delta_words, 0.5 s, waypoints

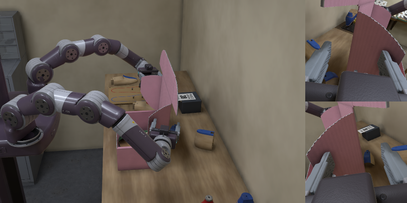R 55 696 1106, 15 2 99, 98 9 -15, 80. L 13 695 1509, 35 3 -94, -93 -9 -35, 80. Base. Camera 949, 0 47 88, 100 0 0

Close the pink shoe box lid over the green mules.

R left 4 up 1 away 42 tipaway 1 ccw 4 L right 5 down 1 near 43 cw 4 B500500500
